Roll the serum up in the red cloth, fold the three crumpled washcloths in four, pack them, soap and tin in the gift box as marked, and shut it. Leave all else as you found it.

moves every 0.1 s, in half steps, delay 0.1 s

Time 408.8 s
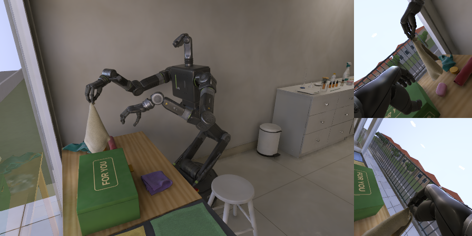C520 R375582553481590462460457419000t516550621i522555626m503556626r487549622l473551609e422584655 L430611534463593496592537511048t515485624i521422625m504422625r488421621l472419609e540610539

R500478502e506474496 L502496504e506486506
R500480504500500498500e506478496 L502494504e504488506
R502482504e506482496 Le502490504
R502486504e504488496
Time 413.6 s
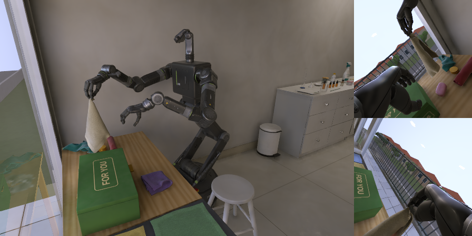C520 R375577553481591462460458419000t516550621i522555626m503556626r487549622l473551609e424579654 L430611534463593496592537511048t515485624i521422625m504422625r488421621l472419609e542607540

hold
hold
hold
hold
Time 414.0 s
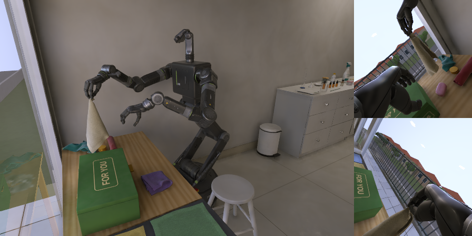C520 R375577553481591462460458419000t516550621i522555626m503556626r487549622l473551609e424579654 L430611534463593496592537511048t515485624i521422625m504422625r488421621l472419609e542607540

hold
hold
hold
hold
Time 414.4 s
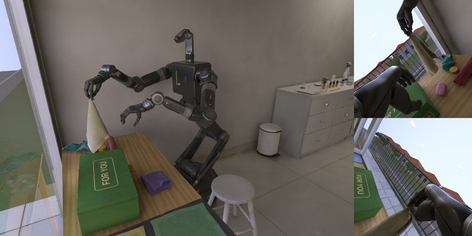C520 R375577553481591462460458419000t516550621i522555626m503556626r487549622l473551609e424579654 L430611534463593496592537511048t515485624i521422625m504422625r488421621l472419609e542607540

hold
hold
hold
hold
